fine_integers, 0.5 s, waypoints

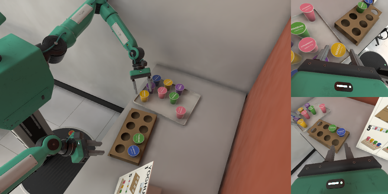R 517 41 155, 44 63 -64, 82 -58 0, 32. L 444 462 74, 53 -47 -70, -66 -75 0, 70. Base. Camera 912 -195 982, -37 53 -77, 83 56 -1
51655,4058,15459,-22528,-11697,-10572,3170,44389,46192,7448,24991,-9409,10404,7000,0,0,0

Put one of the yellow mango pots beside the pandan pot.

51645,4051,15473,-22525,-11700,-10575,3170,45082,45585,5837,24989,-9398,10391,4900,1,4,3
